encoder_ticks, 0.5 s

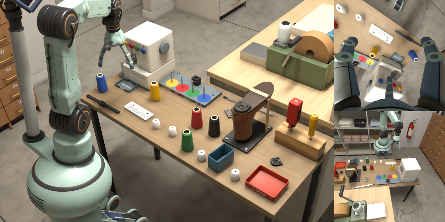R joints -22 -8 112 -4 68 -67, 324 121 1097, 0 0 -100, 0 100 0, 142, tips 0 -82 147, 71 41 147, -71 41 147. Torso joints 230. Base. Camera -589 -1104 2025, 54 56 -63, 68 -73 -7
1803,1958,3317,2005,2816,1282,142,0,-82,147,71,41,147,-71,41,147,230,0,0,2048

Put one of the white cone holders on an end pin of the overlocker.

1870,1958,3376,2028,2747,1235,115,0,-66,146,54,31,146,-54,31,146,230,0,0,2048
